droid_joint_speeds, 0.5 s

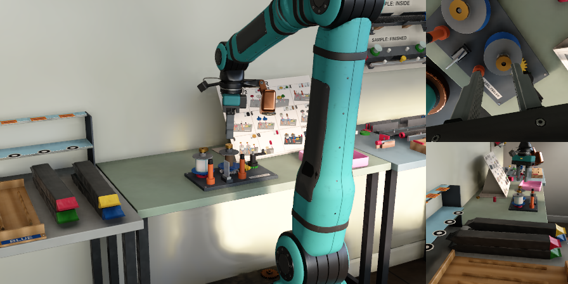R joints -13 -12 125 2 65 111, 496 110 133, 1 4 -100, 99 -16 0, 35. Camera -1042 405 568, 95 -15 -28, -16 -99 -1

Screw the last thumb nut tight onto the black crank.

[0.03, 0.03, -0.06, 0.09, 0.13, -1.44, 0.68]
